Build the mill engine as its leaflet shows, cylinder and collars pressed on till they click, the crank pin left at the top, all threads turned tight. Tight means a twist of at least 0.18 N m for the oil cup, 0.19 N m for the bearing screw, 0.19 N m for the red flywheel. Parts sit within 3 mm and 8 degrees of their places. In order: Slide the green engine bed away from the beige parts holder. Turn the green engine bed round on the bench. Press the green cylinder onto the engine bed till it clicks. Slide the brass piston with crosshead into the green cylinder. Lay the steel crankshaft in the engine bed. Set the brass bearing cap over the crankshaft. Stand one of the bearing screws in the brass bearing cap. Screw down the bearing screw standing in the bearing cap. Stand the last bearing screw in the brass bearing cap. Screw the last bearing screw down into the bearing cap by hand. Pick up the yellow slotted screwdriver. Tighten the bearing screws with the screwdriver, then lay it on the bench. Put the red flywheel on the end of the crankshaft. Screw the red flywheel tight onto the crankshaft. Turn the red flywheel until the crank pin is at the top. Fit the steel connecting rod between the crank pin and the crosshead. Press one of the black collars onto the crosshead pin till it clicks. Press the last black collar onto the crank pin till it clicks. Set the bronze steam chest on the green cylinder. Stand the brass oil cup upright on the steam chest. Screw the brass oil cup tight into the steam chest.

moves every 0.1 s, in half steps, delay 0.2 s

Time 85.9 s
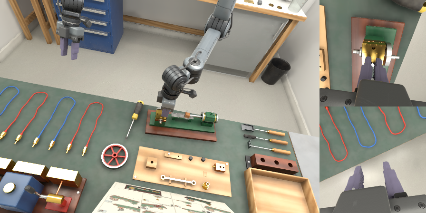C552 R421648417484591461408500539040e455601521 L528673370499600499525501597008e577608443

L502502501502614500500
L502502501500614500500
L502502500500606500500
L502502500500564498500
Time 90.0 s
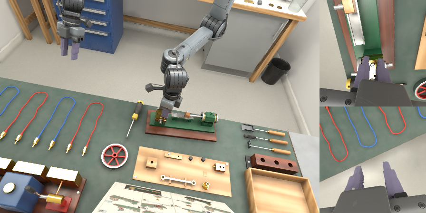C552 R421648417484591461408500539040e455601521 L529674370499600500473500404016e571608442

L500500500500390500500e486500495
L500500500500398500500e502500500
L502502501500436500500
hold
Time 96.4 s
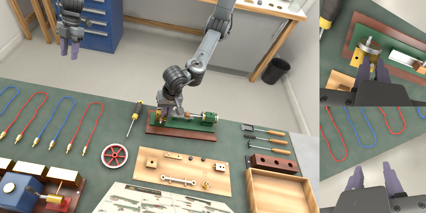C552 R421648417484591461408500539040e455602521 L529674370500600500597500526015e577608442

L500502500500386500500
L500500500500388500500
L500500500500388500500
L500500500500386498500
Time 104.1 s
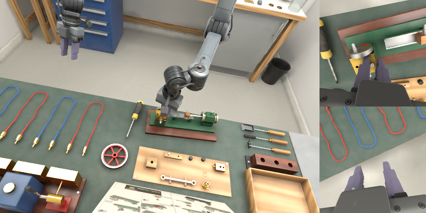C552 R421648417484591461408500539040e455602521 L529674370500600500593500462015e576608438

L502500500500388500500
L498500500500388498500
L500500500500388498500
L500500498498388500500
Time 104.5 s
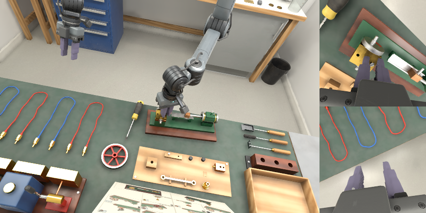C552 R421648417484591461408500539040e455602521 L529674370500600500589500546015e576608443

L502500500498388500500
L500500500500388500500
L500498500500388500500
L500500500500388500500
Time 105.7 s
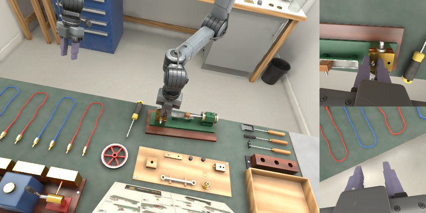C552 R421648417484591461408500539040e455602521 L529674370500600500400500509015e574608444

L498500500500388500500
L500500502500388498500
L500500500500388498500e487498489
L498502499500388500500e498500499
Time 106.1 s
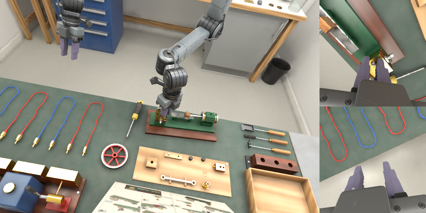C552 R421648417484591461408500539040e455602521 L529674370499600500429500430015e568608441

L496502501500388502500e497500503
L502500500500388500500e500500502
L502500500500386500485e502500501
L500500500500386500500e500500502
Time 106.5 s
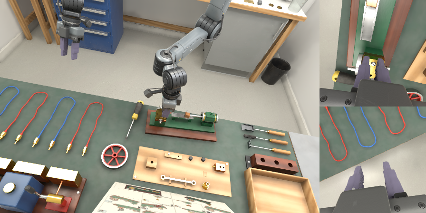C552 R421648417484591461408500539040e455602521 L528674370500600500506500400015e566608439

L500498500500404500500e500500502
L498500500500450500500
L500500500500486500500
hold
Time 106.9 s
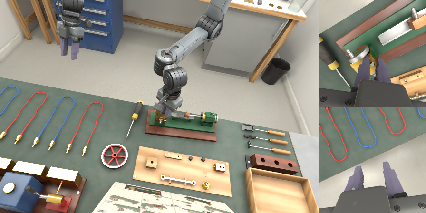C552 R421648417484591461408500539040e455602521 L529674370500600500573500431011e567608440

L500500500500518500500
L500500500500562500500
L500500500500598500500
L500500500500610500500
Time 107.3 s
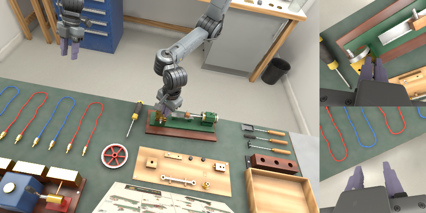C552 R421648417484591461408500539040e455601521 L529674370500600500566500424008e567608440

L500500502500614500500
L500500502500614500500
L499500502500614500500
L499500502500614500500
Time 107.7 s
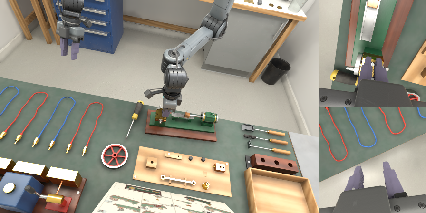C552 R421648417484591461408500539040e455601521 L529674370500600500488500401008e572608443

L499500502500614500500
L500500502500614500500
L501500504500614500500
L501500504502614500500
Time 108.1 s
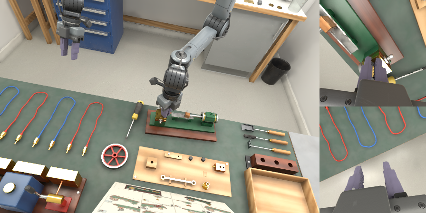C552 R421648417484591461408500539040e455602521 L529674369500600500417500444008e576608445

L501500504501614498500
L501500504500612498500
L501500504500612500500
L501500504502614500500
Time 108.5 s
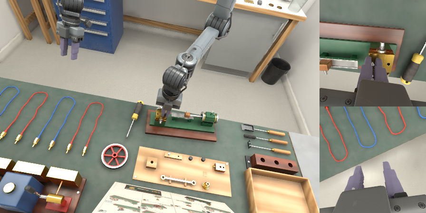C552 R421648417484591461408500539040e455602521 L528674369500600500404500527008e577608445

L503500503501614498500
L503500503501614498500
L503500503501614498500
L503500503500614498500
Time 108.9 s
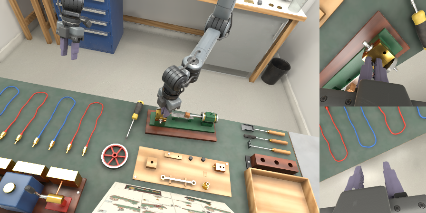C552 R421648417484591461408500539040e455602521 L528674369500600500457500591008e577608444

L502500501500614500500
L502500501502612500500
L502500501500612498500
L502500501500612498500
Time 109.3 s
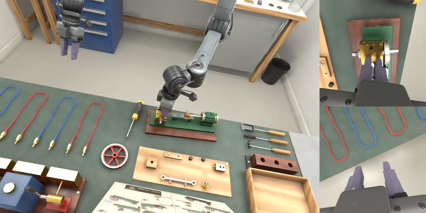C552 R421648417484591461408500539040e455601521 L528674370499600500541500591008e577608440

L502500501500614498500
L502500501500612500500e500500484
L502500501500612500500e496500499
L502500500500612500500e497500505
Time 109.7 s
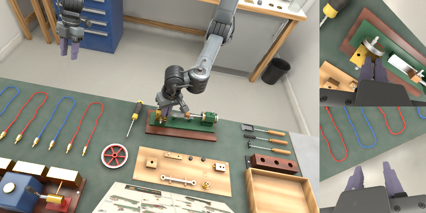C552 R421648417484591461408500539040e455601521 L528674370500600500596500528008e577608433

L500500500500612500500e497500503
L500500500500612500500e498500500
L500500502500612500500e497500497
L500500502500612500500e501498487
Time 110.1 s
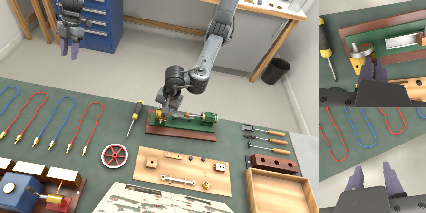C552 R421648417484591461408500539040e455602521 L529674370499600500584500446008e577608433

L500500502500596500500e502498483
L498500500500552500500
hold
L498500500500502500500
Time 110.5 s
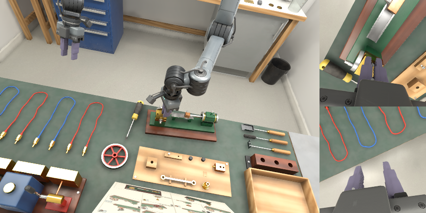C552 R421648417484591461408500539040e455602521 L529674370500600500525500403008e577608431

hold
L498500500500500500510
L498500500500498500508
hold
hold
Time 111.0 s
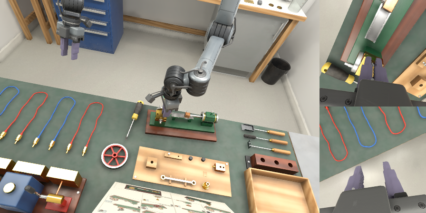C552 R421648417484591461408500539040e455602521 L529674370500600500523500403008e577608430

hold
hold
hold
hold
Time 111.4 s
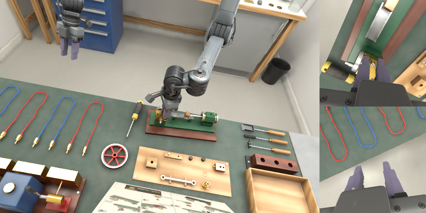C552 R421648417484591461408500539040e455602521 L529674370500600500523500403016e577608430

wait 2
L498492500500500500505
L498484500500498500500e467502526
L497474497500486500500e450502541
L501466494500468500500e444500542
L503466485500446500500e456498531
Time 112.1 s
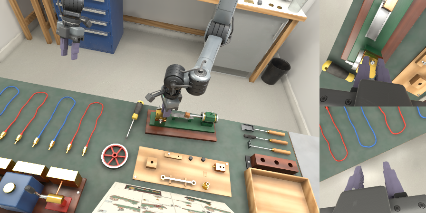C552 R421648417484591461408500539040e455602521 L528672370500600500524500403016e574608432

L505474476500430500500
L506480466500420500500
L506486457500416498500
L505492453500412498500
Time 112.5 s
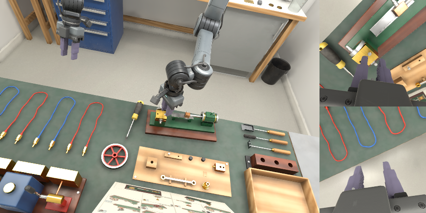C552 R421648417484591461408500539040e455602521 L529665367499600500558501419021e564608439

L504496450500412500500
L506500447498414500500
L506504449498414500500
L508508449500414500500
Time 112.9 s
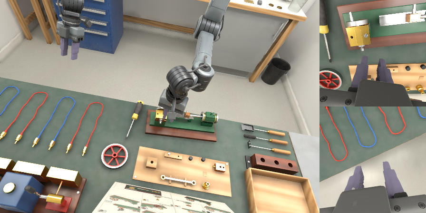C552 R421648417484591461408500539040e455602521 L530663357500600501596500472021e564608434

L506510449500414500500
L506514449500412498500
L505518452500412498500
L505520453498414500500
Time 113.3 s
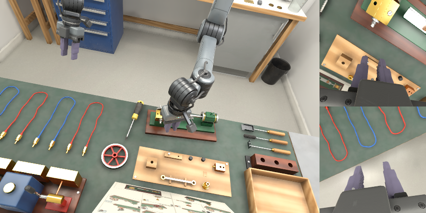C552 R421648417484591461408500539040e455601521 L532665345500600500593500537021e566607426

L504524458498416500500
L504528466500420500500
L504528474500428500500
L503524485500446498500
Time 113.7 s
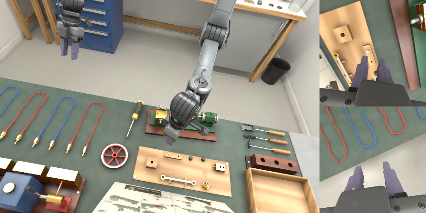C552 R421648417484591461408500539040e455601521 L533670335500600500550500587021e567605418

L500516492498464499500
L501508496498482500500
hold
hold
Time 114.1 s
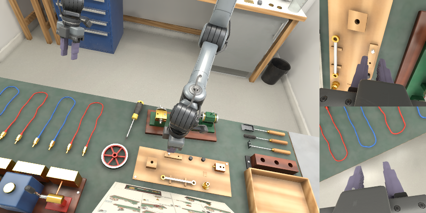C552 R421648417484591461408500539040e455602521 L534675331500600500509500600021e565604414

hold
L500510502
L501522504
L501540504502502500500
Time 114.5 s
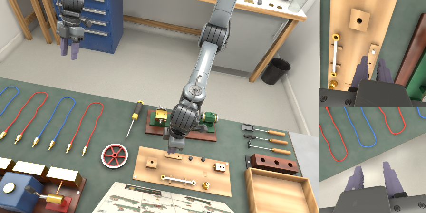C552 R421648417484591461408500539040e455602521 L534675331500600500507500600021e565604414

L500552502
L500550502
L500540502
L500526500
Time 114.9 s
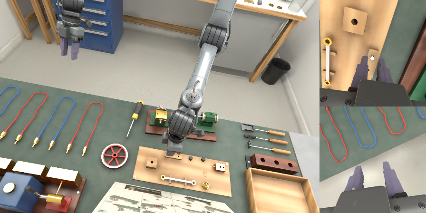C552 R421648417484591461408500539040e455602521 L534685331500600501508499600021e565603412

L500512498
hold
hold
L500500500500500500479
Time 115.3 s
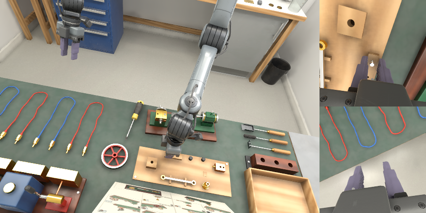C552 R421648417484591461408500539040e455602521 L534690331500600501507499600021e564602410

hold
hold
hold
hold
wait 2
